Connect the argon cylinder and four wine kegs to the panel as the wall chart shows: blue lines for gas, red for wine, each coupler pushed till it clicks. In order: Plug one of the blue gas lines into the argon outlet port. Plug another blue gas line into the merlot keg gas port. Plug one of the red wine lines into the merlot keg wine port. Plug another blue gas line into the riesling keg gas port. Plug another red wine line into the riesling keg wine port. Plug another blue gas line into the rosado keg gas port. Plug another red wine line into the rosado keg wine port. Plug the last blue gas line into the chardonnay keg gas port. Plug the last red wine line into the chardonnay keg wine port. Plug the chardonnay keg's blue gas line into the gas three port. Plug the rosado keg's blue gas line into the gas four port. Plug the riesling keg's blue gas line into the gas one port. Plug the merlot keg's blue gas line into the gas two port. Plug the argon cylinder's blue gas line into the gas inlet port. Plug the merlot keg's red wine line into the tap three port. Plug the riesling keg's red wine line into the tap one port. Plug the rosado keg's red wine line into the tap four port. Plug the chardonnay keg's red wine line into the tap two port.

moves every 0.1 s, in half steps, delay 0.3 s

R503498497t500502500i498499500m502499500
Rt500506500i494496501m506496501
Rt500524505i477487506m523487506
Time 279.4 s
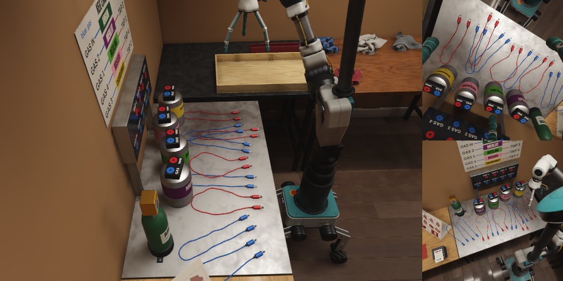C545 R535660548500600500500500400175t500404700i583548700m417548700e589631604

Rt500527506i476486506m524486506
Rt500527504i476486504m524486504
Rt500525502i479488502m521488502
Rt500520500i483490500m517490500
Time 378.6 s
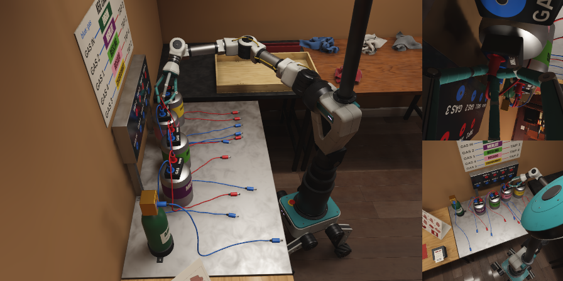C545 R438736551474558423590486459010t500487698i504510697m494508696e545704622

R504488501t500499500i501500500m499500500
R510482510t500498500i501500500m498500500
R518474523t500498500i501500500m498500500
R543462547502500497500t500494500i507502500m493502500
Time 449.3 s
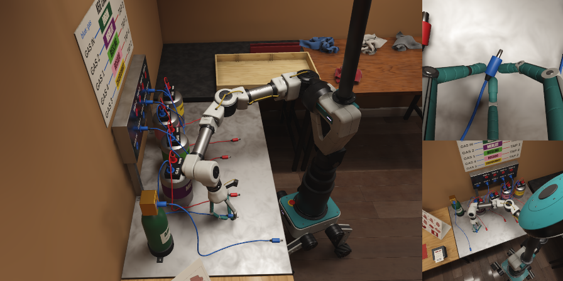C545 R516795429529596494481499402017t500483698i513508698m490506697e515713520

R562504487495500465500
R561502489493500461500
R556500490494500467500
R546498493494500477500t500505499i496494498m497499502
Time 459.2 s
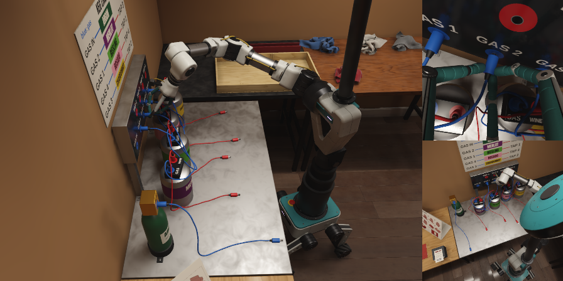C545 R432725517442582499512510599009t500481698i506505697m494503695e523687589

hold
R482502505
hold
hold
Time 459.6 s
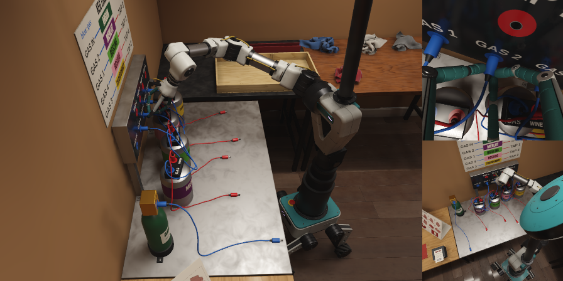C545 R430725517442581498511511599009t500482697i504506696m494505696e523687589

R494500501t500513496i487490494m514491494
R506498499t500499500i500500501m500500501
R508498499500500500500i501500500
R513496499500500500500t500499500i501500499m499501500
R521486498t500499500i501501499m499501500
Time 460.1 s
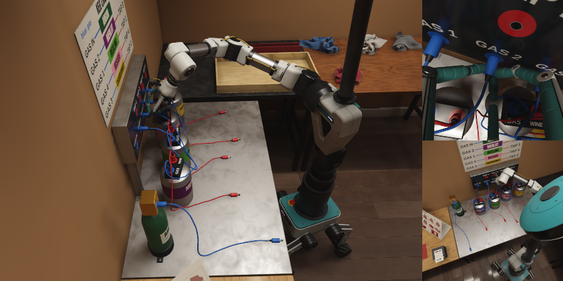C545 R430725517441581498512511599011t500482698i504507697m493506696e523687589

R535472492t500498500i502501500m498501500
R563456476t500494501i511504502m491504502
R591448456498504499500t500494501i513504502m489505502
R614456431492512494500t500497501i511503502m490504502
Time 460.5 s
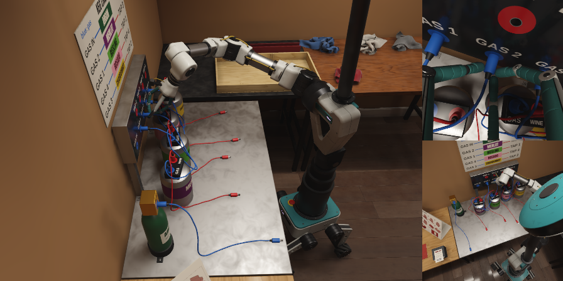C545 R432724517441581498512511599015t500479698i506508696m492507696e523687590

R628466411485526487500t500501500i506502501
R630482401474542477500t500502501i503501501m497501501
R628492394466558472500
R623502393462570467500
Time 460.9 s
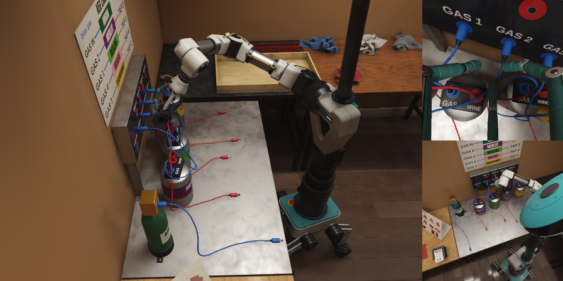C545 R448717508443582498517514597035t500474699i520512699m480512699e524682587

R619510393464576465500i501500500
R615518390465580463500t500499500e481488409
R614524389469582464500e488480409
R613528391475584463500e490484405
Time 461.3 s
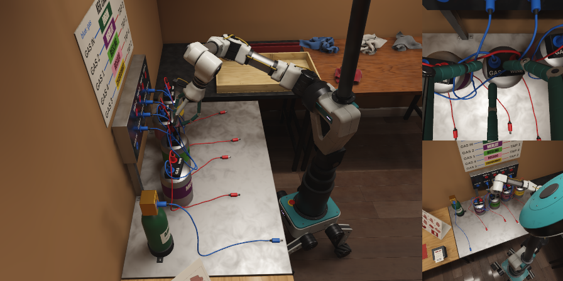C545 R469717490457590498552526581036t500475700i521513699m479512699e520679574

R611532390477586462500e490496403
R608536390482586463500
R607542389484588464500
R607544389488588465500
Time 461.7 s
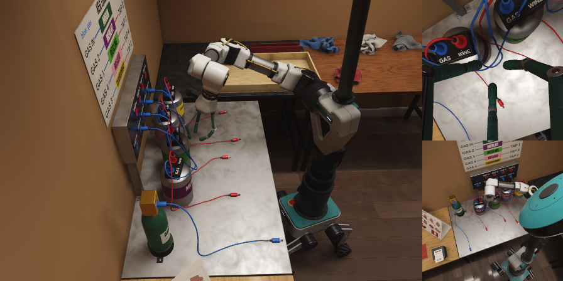C545 R487722473475597499587523545037t500474700i522513699m479512699e518676558

R607548389494588464500
R604552389498588464500
R604556389502588465500
R601560390507588466500
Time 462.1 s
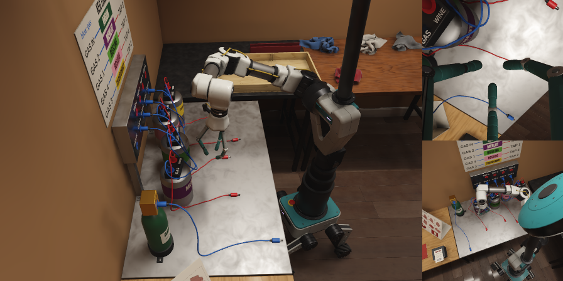C545 R505730455494600499600506497037t500474700i522513699m479512699e516679541

R600564392510588465500
R597570392515588464500
R596574394520586465500
R595580395524586466500
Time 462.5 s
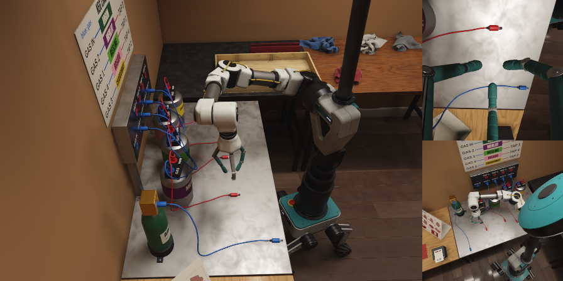C545 R522740437514599500586488451037t500474700i522513699m479512699e517685524

R592584399528584466500
R589592401530584467500
R583600405533580467500
R580612409532570471500
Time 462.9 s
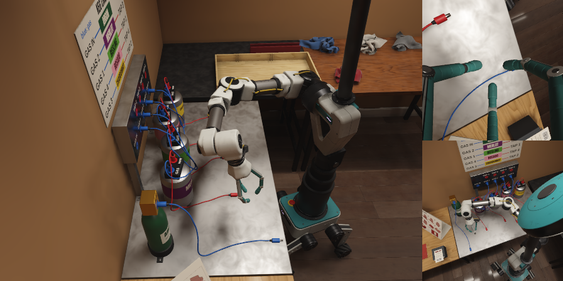C545 R538752420533594501551483415037t500474700i522513699m479512699e521695508

R574620418530558475500
R560620435521540483500
R545612453511524491500
R527588472505512496500
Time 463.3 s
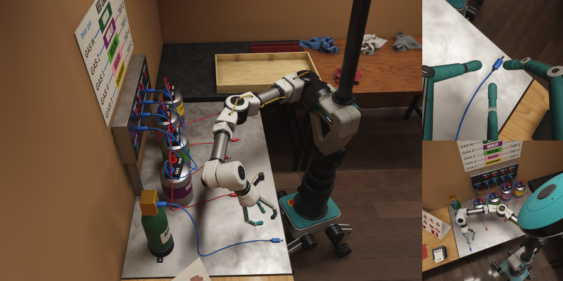C545 R552769406549587501511495401037t500474700i522513699m479512699e527709494

R517562485
R509536494
hold
hold
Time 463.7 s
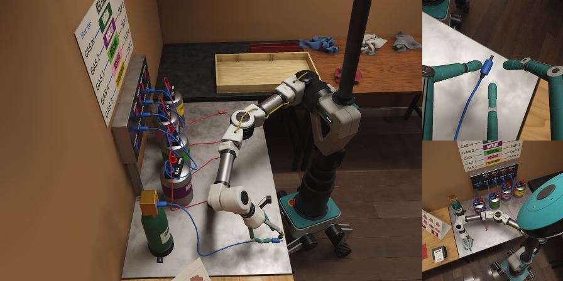C545 R558784399553585500500500400037t500474700i522513699m479512699e532719488

hold
hold
hold
hold
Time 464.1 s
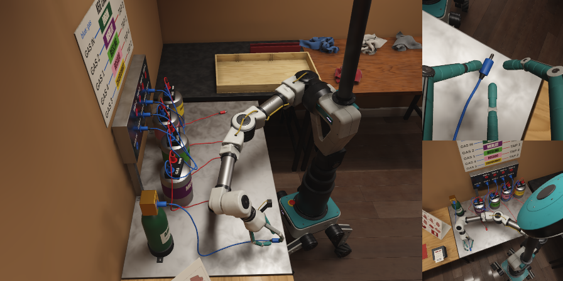C545 R558787399553585500500500400037t500474700i522513699m479512699e532720488

R500498503
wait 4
R503508500t500503500i498499500m502499500
R504518501t500509498i491494498m509495498
R504528501t500503499i498498499m502499499
R504534501t500498501i501501501m498501501
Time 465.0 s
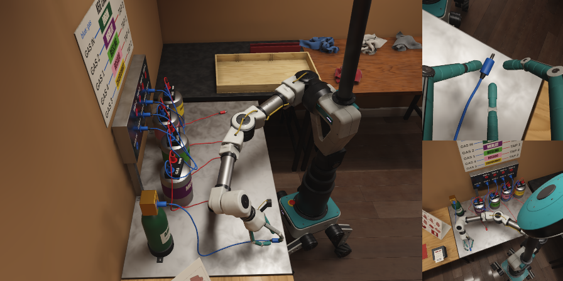C545 R558787399553585500500500400037t500474700i522513699m479512699e532720488

R504532501t500496501
R504528501
hold
R502510501
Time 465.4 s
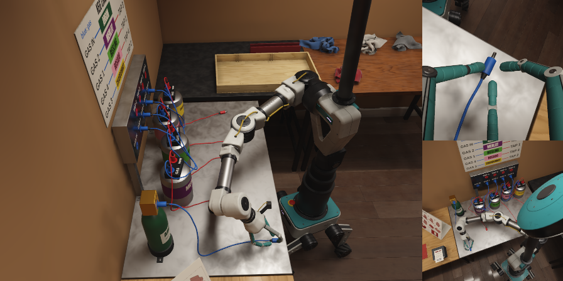C545 R558791399553585500500500400031t500477700i519511699m481511699e532723488

Rm495501502
Rm493502502
Rm491502503
Rm490503503
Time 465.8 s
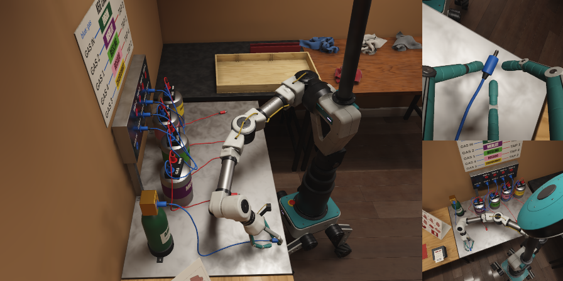C545 R558794399553585500500500400030t500477700i520512700m486510698e533724488

R504504501m488503504
Rt500506500i495497500m498499503
R504508501t500511500i490494500m499498502
R504510501t500506500i495497500m500498502
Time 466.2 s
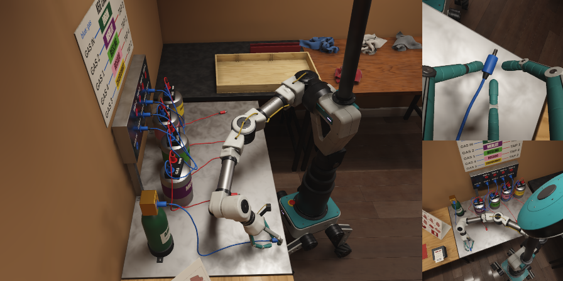C545 R558794399553585500500500400029t500477700i520512700m486510698e533724488

R504510501t500505500i495497500m501498502
R503510502t500505498i493495497m501497500
R504510501t500513495i484490493m508492496
R504510501t500519492i475485488m516487492
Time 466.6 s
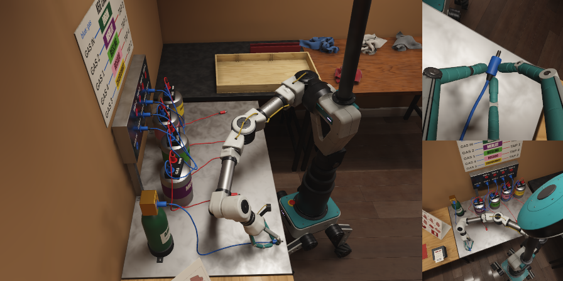C545 R558794399553585500500500400017t500484700i514508700m490508698e533724488

Rt500520492i477483488m516487492
Ri482482491
Rt500519493m515487493
Ri484481491m514487493
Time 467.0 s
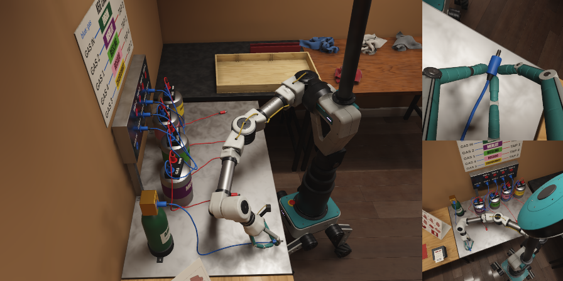C545 R558795399553585500500500400011t500486698i508509698m493507697e533725488

hold
Ri485480491
hold
hold
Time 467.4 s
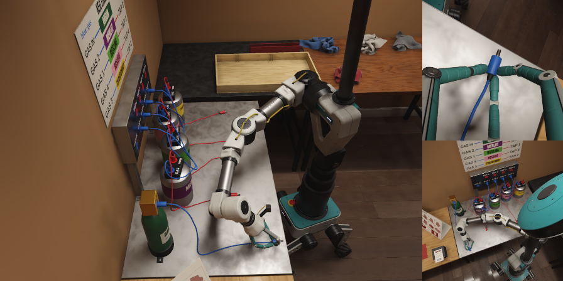C545 R558795399553585500500500400011t500485698i508509698m494507696e533725488

R503490502i485479491m513486493
R502470504
R497430508495492504500
R491390516490484508500t500515496i492485495m503491498
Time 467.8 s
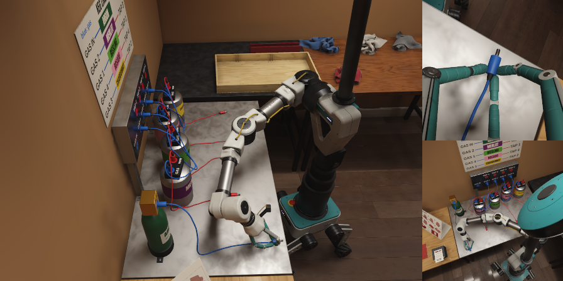C545 R558795399553585500500500400011t500485698i509508698m494507696e533725488

R482364526480464515500
R477352537471446524500
R467352548465428529500t500519494
R458358556464418531500
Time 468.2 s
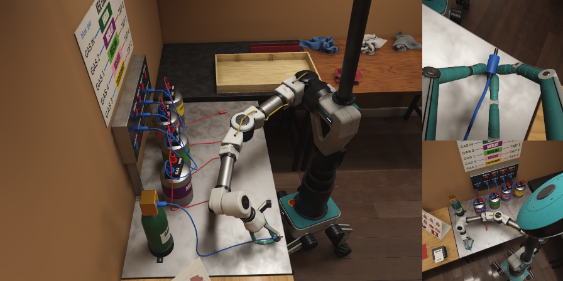C545 R557784400551586500505497400011t500483699i510506698m494506697e529716491

R450364565467414533500
R441372571472410534500t500517494i492486495m503490497
R435380576474408533500
R430386580479408534500
